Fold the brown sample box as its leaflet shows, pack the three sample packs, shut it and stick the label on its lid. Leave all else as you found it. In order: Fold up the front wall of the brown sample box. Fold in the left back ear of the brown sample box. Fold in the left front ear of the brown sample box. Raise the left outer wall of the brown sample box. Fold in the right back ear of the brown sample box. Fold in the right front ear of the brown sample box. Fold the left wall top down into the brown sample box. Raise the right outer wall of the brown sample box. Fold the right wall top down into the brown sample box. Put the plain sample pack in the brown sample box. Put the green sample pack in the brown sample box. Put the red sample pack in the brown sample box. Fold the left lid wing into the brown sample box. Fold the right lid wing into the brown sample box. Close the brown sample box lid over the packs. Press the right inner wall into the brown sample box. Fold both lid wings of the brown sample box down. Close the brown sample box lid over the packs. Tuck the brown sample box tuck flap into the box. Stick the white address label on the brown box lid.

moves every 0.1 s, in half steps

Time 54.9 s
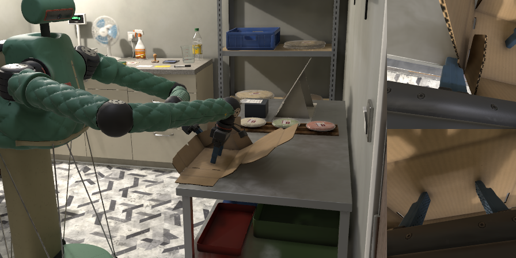C517 R513662686475596508470500404080e430592602 L508658729567571480472500404000e467631865

L499482477
L499490494
L502506519
L501520539
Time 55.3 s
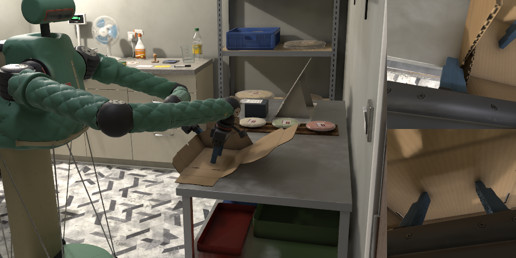C517 R513662686475596508470500404080e430592602 L508657728568571480472500404000e468631864

L493526544497500493500
L480516539496500486500
L458478529497500488500
R489508500501498502460 L444436522e498478516
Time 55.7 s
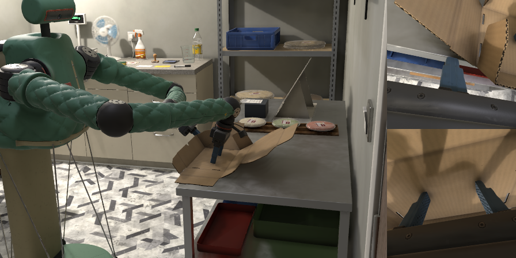C517 R513662686475596508471500404080e430592602 L506660736572567479472500404000e462631873

R489472500501498502460 L457406512e515464504
R490428498501498502460 L483394501e527460491
R499394487506500498460 L498388490502500504500e536458472
R502398473513500495460 L506400478505500511500e544462460
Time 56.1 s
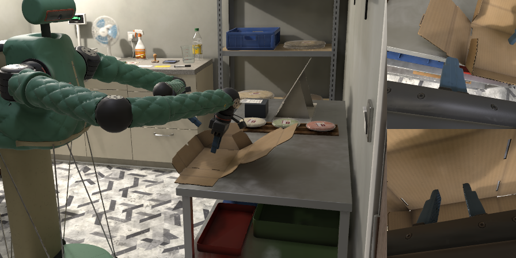C517 R512650685475596509471502404039e429586600 L499638737572566479472499404000e466623872

R507436449521502489461 L512436456507500521500e550476433
R512474432529504486500 L518474436509498531500e554490407
R516504421532504482500 L522498423511498537500
R519512422533504481500 L522502425511500537500
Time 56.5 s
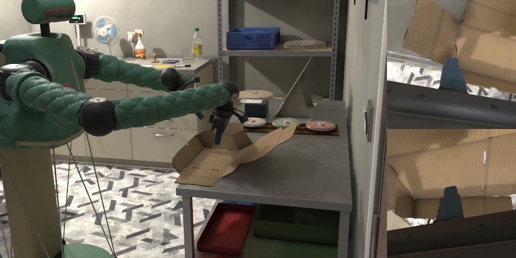C517 R515642673485595527471522407000e418588588 L503631726557580483473500404000e477619856

R518514425535504481500 L519504427512500538500
R515512428533504481500e445548463 L516502430511500537500e536496402
R514512426533504481500 L515502428509500537500e538470410
R515510424533506480500 L518502429509500537500e537458413
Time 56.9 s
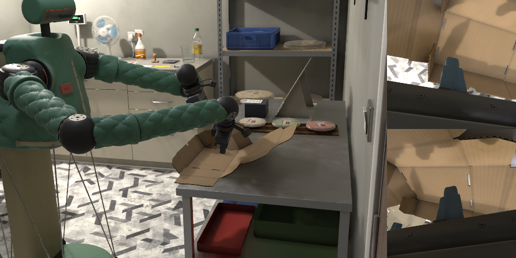C517 R519645659496588547473545415000e404597578 L507632712536593490472500404000e485617836

R515512424533506481500 L518502429509500537500e535448413
R517512423533504481500 L517508434510500535540e530446418
R517512428532504482500 L513540460507500525540e514478446
R518516429532504482500 L506580484503500518540
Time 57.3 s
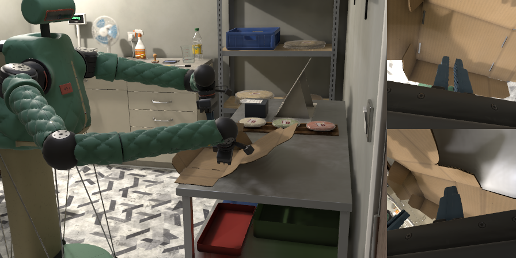C517 R523648640510572569478569431000e393607573 L511636697509600498473500404021e491607821

R520542446524504485500 L502606499503500512529
R522566465516502491500 L502604499502500510500
R513552486 L501582497501500508500
R505520496501502497500 L502564499
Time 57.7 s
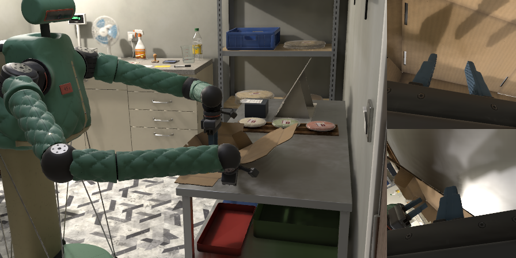C517 R527658632516561577482579441000e392617575 L512655696501600500473500404050e488617820

L498544501
L496530502500500500500
L496518502
hold
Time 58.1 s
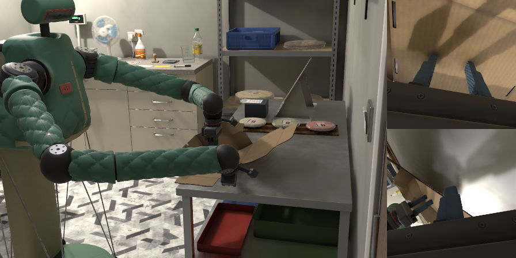C517 R527658631517561577483579441000e391617575 L512662696500600500472500404050e487620819

hold
hold
hold
R502496504
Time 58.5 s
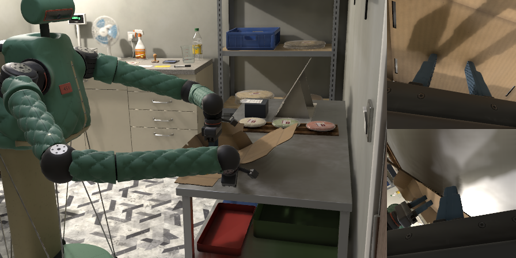C517 R527659631517561577483579441000e391617575 L512662696500600500472500404050e487620819

hold
R501498502
hold
hold
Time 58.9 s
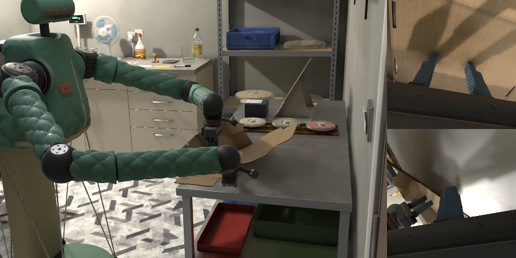C517 R528659631517561577483579441000e392617576 L512662696500600500472500404050e487620819

R495504509500504500500
R491512519500506500500
R497510534498506501500e513508510
R508500544e524502516
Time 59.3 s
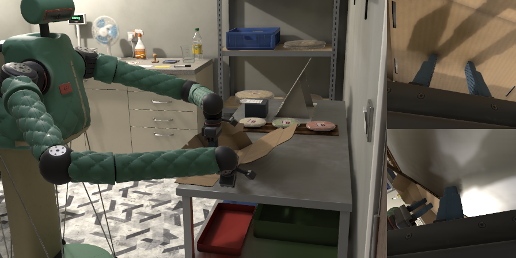C517 R527661636520562576480579441000e390618575 L512662696500600500472500404050e487620819

R501484543500500500500e521500513
R486470528e503498501
R471460519499502498500e489492489
R468460522498504496500e480490484
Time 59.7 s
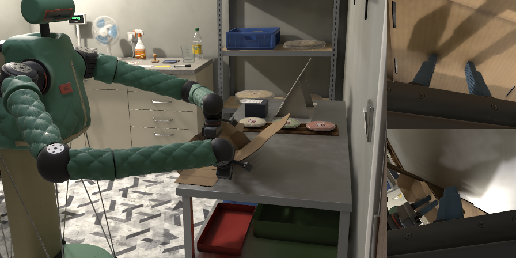C517 R524656641521562576480579441000e389616574 L512662696500600500472500404050e487620819

R471462530497510493500 Le499504494
R477464538497516488500
R485466546496520484500 L497516503
R493470551496520484500
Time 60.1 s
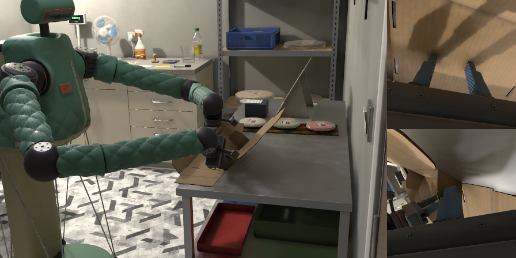C517 R520650648533562571480579441000e382613569 L512662696500600500472500404050e488619819

R504476555496520484500
R512488558496520484500
R521502559496518486500
R525512554498514490500e534504518
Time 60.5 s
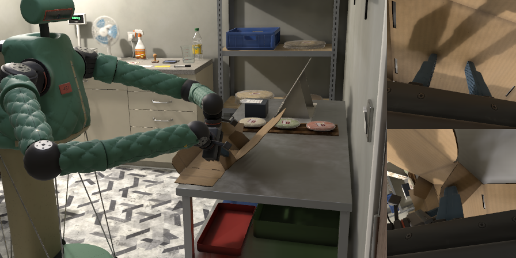C517 R524648661551559563480579442000e382612568 L512662696500600500472500404050e488619819

R526520541498508494500
R525522528
R525530522
R524530516
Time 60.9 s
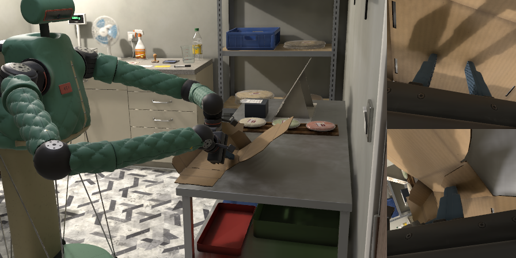C517 R529654666553559561480579442000e388613572 L512662696500600500472500404050e488619819

R515518509
R499502503
R464478483
R433458465
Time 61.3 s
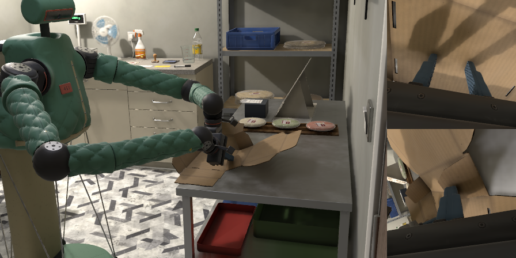C517 R526653664553559561480579442000e387614572 L512662696500600500472500404050e488619819

R409458460501496502500
R398472470500494504500e424482460
R394490480501492506500e427484466
R391496483501490508500e426484469
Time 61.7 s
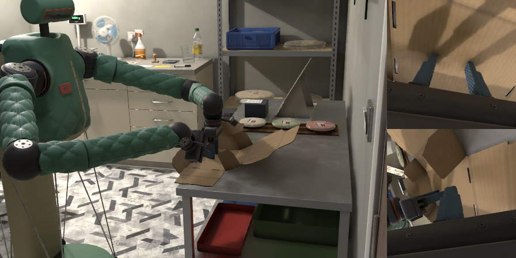C517 R508648658550560563480578441000e370609562 L512662696500600500472500404050e488619819

R389502484502490510500
R389500484499490509500
R390500486499488509500
R389502489501488508500
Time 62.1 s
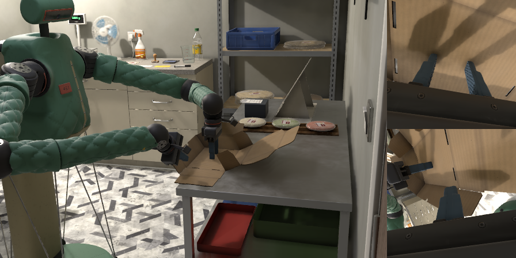C517 R481649654541563566480577440000e352605556 L512662696500600500472500404050e488619819

R395510499501490508500
R413522515501492508500e456496493
R455542543501494506500e504516505
R500554561e545532513
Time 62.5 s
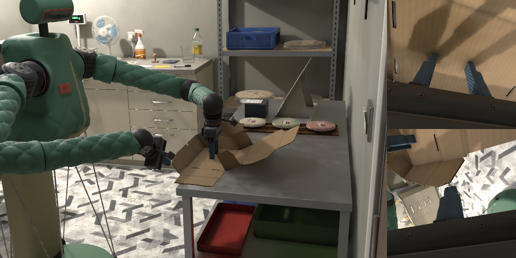C517 R468655659535564569479577439000e342604554 L512662696500600500472500404050e488619819

R520532537
R523500497
R523480473
R530478474
